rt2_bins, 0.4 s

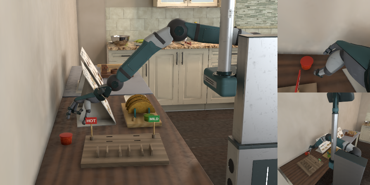R 98 784 93, -30 37 -88, 52 84 17, 45, tips 15 5 124, 15 88 126, 6 43 74. Base. Camera -1429 691 597, 96 -12 -25, -12 -99 -1

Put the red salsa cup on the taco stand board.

0 104 154 122 129 172 104 134 128 128 128 128 128 128 128 128 128 128 128 128
